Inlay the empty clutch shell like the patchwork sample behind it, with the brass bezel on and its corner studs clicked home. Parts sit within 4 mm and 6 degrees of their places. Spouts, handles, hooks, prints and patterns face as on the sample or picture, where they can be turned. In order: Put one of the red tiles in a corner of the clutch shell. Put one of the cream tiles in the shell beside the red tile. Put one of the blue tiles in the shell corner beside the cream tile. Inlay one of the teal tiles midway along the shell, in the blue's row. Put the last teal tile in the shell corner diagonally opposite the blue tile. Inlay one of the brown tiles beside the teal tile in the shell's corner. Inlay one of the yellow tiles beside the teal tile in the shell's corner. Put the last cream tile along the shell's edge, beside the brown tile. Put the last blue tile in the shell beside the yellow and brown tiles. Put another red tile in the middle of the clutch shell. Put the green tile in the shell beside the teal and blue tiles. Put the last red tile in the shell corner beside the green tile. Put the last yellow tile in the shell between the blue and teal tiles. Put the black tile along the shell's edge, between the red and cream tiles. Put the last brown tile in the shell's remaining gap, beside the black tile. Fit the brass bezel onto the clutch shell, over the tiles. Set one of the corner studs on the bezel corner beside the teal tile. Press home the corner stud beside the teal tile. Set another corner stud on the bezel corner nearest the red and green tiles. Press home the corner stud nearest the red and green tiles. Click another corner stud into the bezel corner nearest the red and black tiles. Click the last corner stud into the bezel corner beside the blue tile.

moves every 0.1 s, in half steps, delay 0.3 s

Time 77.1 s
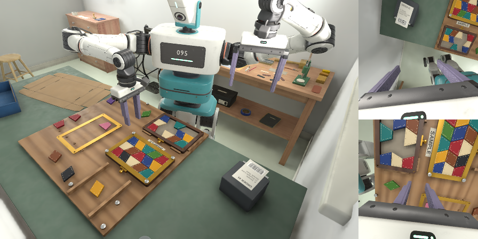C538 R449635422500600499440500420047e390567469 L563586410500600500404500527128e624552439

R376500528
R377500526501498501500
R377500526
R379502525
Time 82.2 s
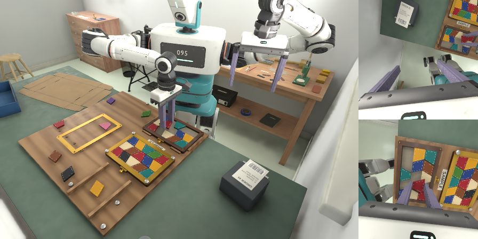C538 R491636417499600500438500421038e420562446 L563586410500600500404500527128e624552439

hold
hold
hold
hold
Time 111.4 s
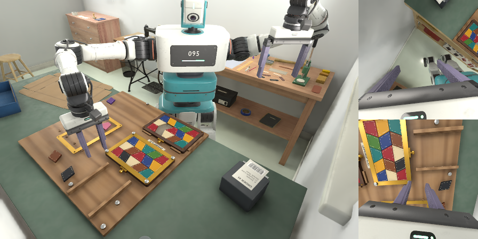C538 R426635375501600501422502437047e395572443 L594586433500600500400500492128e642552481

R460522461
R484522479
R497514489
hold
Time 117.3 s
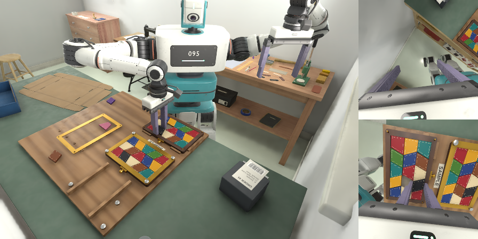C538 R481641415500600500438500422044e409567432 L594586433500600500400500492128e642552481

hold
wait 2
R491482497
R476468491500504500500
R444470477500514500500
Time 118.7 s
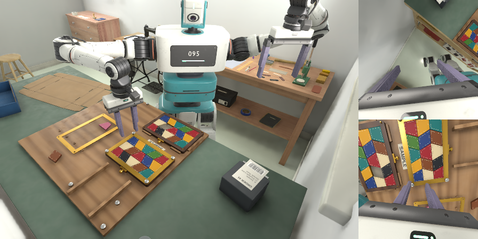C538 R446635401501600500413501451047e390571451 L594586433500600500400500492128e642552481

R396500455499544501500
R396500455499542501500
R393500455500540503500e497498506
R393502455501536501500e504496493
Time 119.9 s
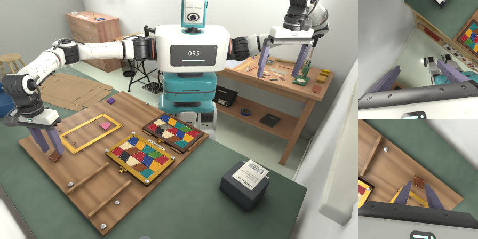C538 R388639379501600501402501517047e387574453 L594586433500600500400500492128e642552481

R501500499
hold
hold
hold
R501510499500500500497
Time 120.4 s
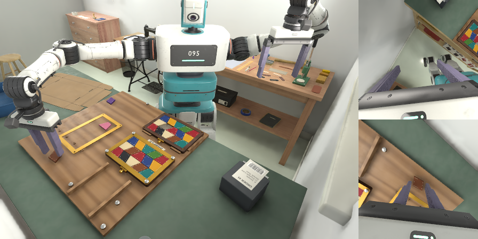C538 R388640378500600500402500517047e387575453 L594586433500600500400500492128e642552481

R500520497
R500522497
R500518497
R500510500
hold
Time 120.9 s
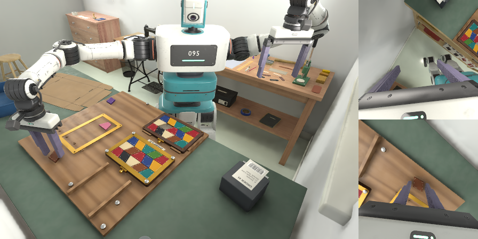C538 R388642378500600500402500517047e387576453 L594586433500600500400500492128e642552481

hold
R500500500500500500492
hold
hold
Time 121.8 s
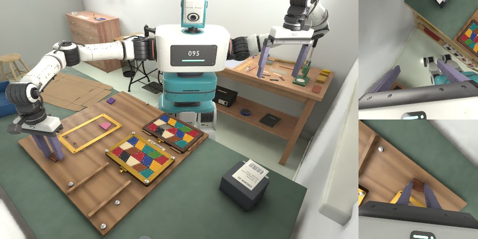C538 R388644378500600500402500517038e387576453 L594586433500600500400500492128e642552481

R594476546500474500500
R603492549501470499500
R606498549501468499500e499494504
R607500550501464499500e503492497
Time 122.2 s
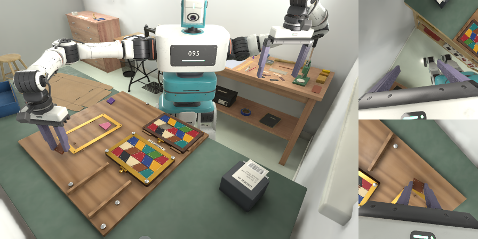C538 R397636382500600499400500510038e386574456 L594586433500600500400500492128e642552481

R607502550501462499500e507492490
R604502551503462497500e511490483
R606500549503460497500
R606500549501460499500
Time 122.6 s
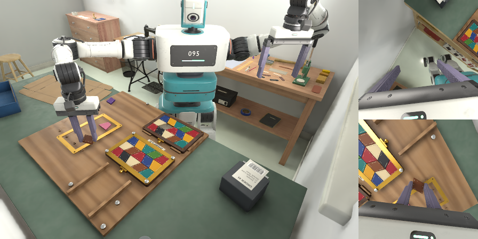C538 R420634392499600499401499486038e385574458 L594586433500600500400500492128e642552481

R606502549501462499500
R604502548501462499500
R606500549501462499500e542478451
R606500549501466499500e551474447
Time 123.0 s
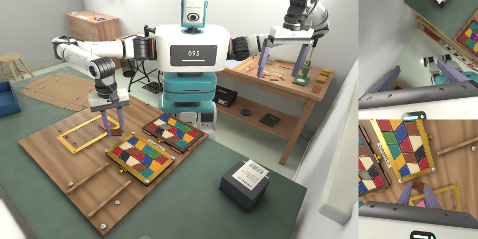C538 R445634404499600499411499454038e389571451 L594586433500600500400500492128e642552481

R606502549501470499500e560476444
R601504548501472499500e568480444
R590510542501478499500e564486451
R571516533500486497500
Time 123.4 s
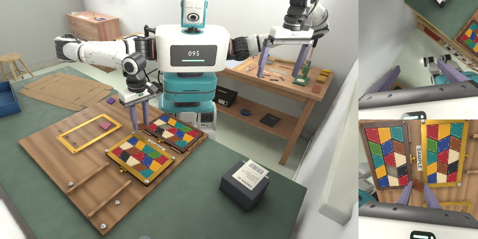C538 R468634414499600500427499432038e401566439 L594586433500600500400500492128e642552481

R543522519500492497500
R517522508
R503514503
R500506500
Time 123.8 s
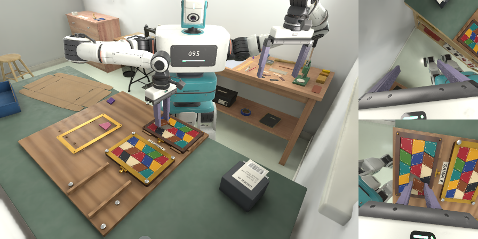C538 R486637422499600500437499422038e413564430 L594586433500600500400500492128e642552481

hold
hold
hold
hold
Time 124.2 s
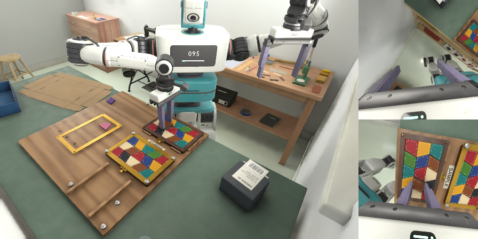C538 R487640422500600500438500422038e413565429 L594586433500600500400500492128e642552481

hold
R500502500
R500504500
R501508501
R501508501500500500510
R500506500500500500509
hold
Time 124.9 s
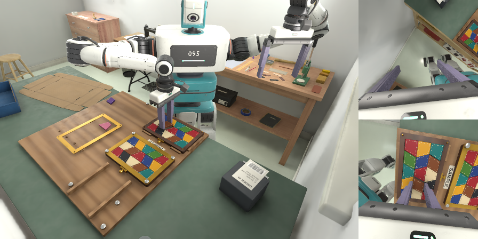C538 R487640422500600500438500422038e413565429 L594586433500600500400500492128e642552481

hold
hold
hold
hold
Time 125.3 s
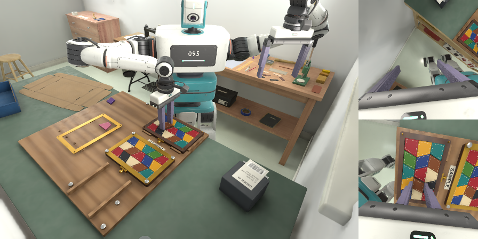C538 R487641422500600500438500422046e413566429 L594586433500600500400500492128e642552481

hold
R493482496500502500500
R481468493500508500482
R452470487500524500500
R423480479500540500500
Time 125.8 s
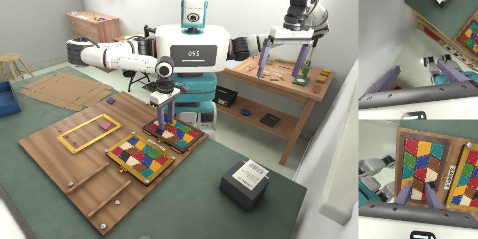C538 R487641422500600500438500422047e413566429 L594586433500600500400500492128e642552481

R410490475500554500500
R408498475501564501500e439510558
R410500475500568503500e444510558
R413500475500570503500e453512555
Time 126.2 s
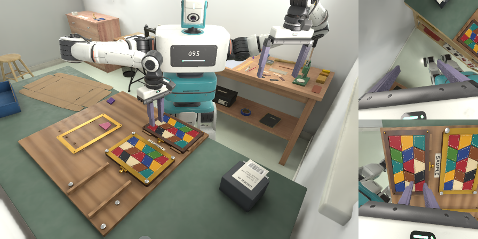C538 R475635419501600500422501438029e404565436 L594586433500600500400500492128e642552481

R415500473499572501500
R415500473499572501500
R415500476500572503500
R413500475501570501500
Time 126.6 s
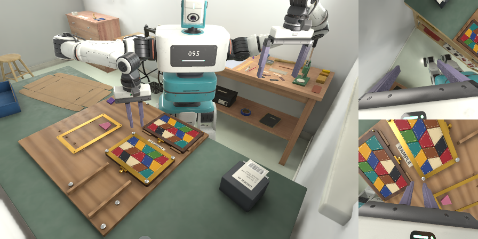C538 R456635414501600500401501485029e391568449 L594586433500600500400500492128e642552481

R412502473499564501500
R410506475499558501500
R422512477499546501500
R437518481501532501500
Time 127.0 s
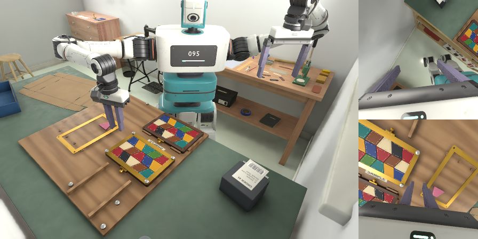C538 R437635408501600500407501538029e384573460 L594586433500600500400500492128e642552481

R463522489500516503500
R486522495
R499514499
R500506500500500500500
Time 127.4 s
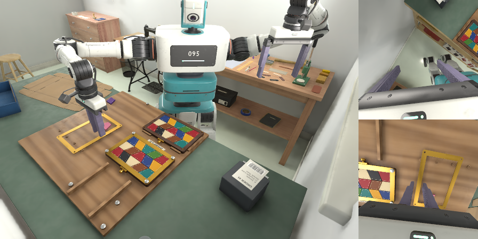C538 R420639404500600500424500565029e381577467 L594586433500600500400500492128e642552481

hold
hold
hold
R500508500497500497500
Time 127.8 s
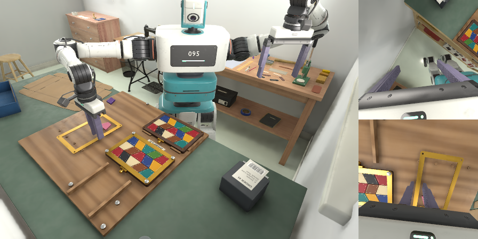C538 R420641404500600500424500565029e381578467 L594586433500600500400500492128e642552481

R501516499496500493500
R501516499
R500512500
hold
R500502500
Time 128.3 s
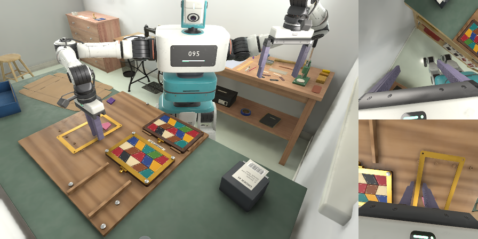C538 R420643404502600498424503565029e380579469 L594586433500600500400500492128e642552481

R500500500499502499471
hold
R500500500500500500500
hold
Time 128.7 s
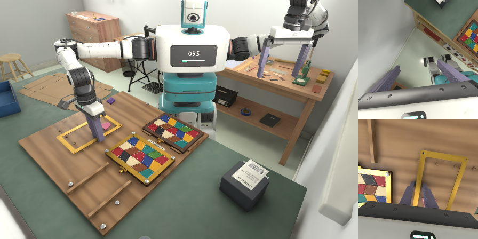C538 R420644404503600498424504565029e380579470 L594586433500600500400500492128e642552481

hold
hold
hold
hold
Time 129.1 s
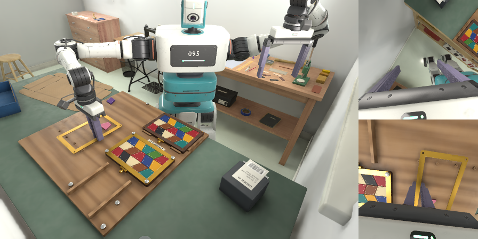C538 R420644404503600498424504565016e380579470 L594586433500600500400500492128e642552481

R501480501501500504500
R507460504504498507500
R536456512503486506500e511474477
R565464519501474501500
R573480523501468501500
R544494515501478501500
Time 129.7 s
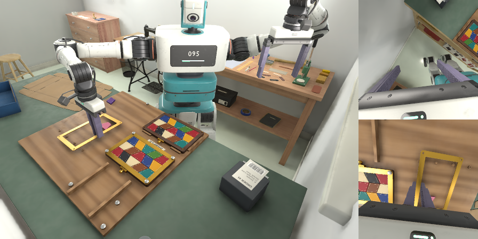C538 R422639404501600499423501564001e380578468 L594586433500600500400500492128e642552481

hold
R500502500500500497500
hold
hold
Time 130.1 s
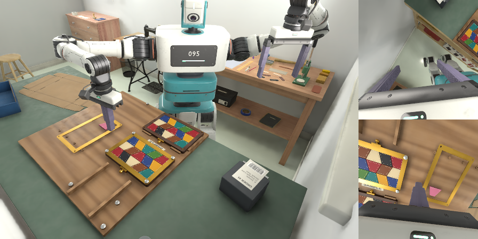C538 R433635408499600500413499549000e383574463 L594586433500600500400500492128e642552481

hold
hold
hold
hold
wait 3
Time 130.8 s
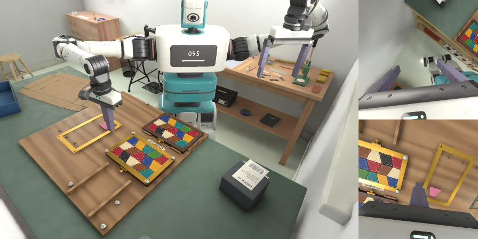C538 R433635408500600500413500549000e383574463 L594586433500600500400500492128e642552481

R482500496500508500500
R459502491500516500529
R443510487500522500500
R439518485500526500500
R457524489501518501500
R482524496
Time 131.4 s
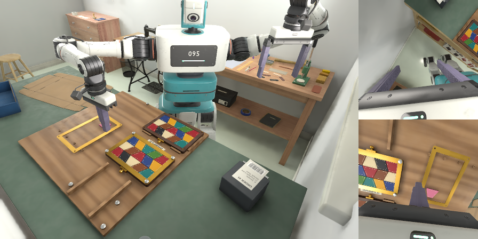C538 R427636407500600500417500556000e382575465 L594586433500600500400500492128e642552481

R496516499
hold
hold
hold
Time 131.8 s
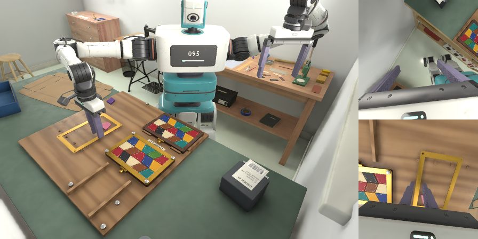C538 R420641405500600501424500564029e380577468 L594586433500600500400500492128e642552481

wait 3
R501506499497500497500
R501514499494502494500
R500516500
R500514500499500499500
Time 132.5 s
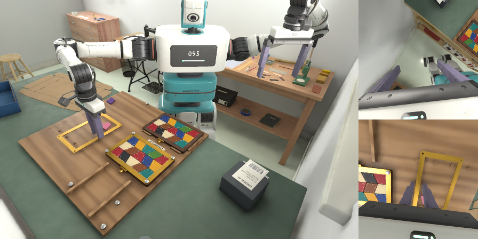C538 R420641405500600500423500564029e380578469 L594586433500600500400500492128e642552481

hold
hold
hold
R500500500500500500471
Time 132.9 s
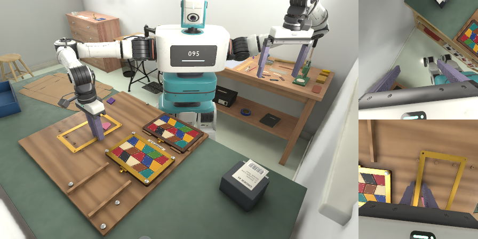C538 R420644405502600498424503565029e379579470 L594586433500600500400500492128e642552481

hold
hold
hold
hold
hold
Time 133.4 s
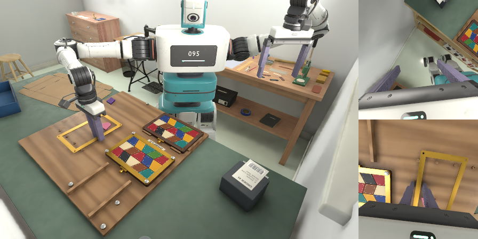C538 R420644405502600498424503565021e379579470 L594586433500600500400500492128e642552481

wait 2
R501480501503500503500
R509460506504498504500
R536456512504486504500
R564466520501474501500
R571482521500468500500
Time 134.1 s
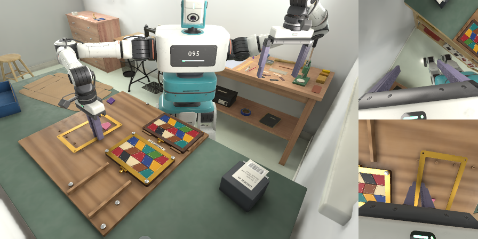C538 R420641405501600499424502565016e380578469 L594586433500600500400500492128e642552481

R544494515500480500500e510486481
Re503488497
hold
hold
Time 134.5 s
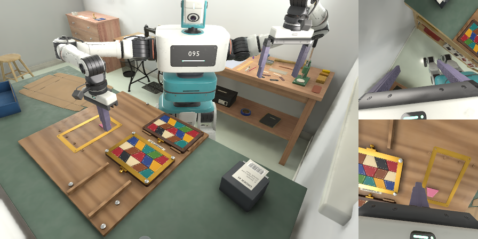C538 R431635408500600500414500552000e382575464 L594586433500600500400500492128e642552481

R500500500500500500500 L500500500
hold
hold
hold
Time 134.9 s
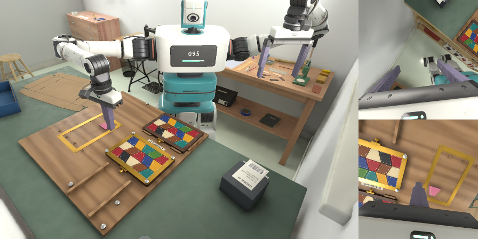C538 R433635409500600500413500549000e382574464 L594586433500600500400500492128e642552481

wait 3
R479500496500508500500
R459502491500514500529
R443510487500522500500
R438518487500526500500
R456524491500518500500
R482526496
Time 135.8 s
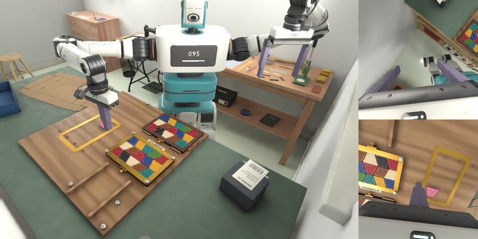C538 R429635408500600500416500554000e381575466 L594586433500600500400500492128e642552481

R496516499
hold
hold
hold
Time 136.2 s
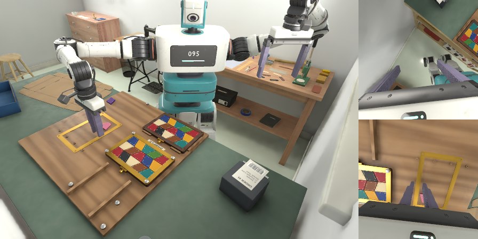C538 R420640406500600500423500564029e380578470 L594586433500600500400500492128e642552481

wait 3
R501504499
R501508499
R501514499
R500516500
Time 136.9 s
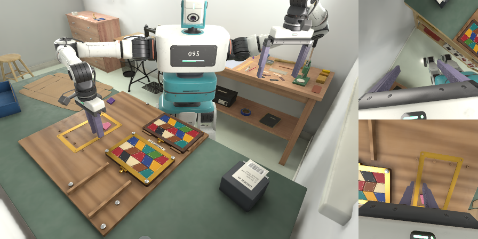C538 R420641406500600500423500564029e380578470 L594586433500600500400500492128e642552481

R500516500
R500512500
R500506500
R500502500
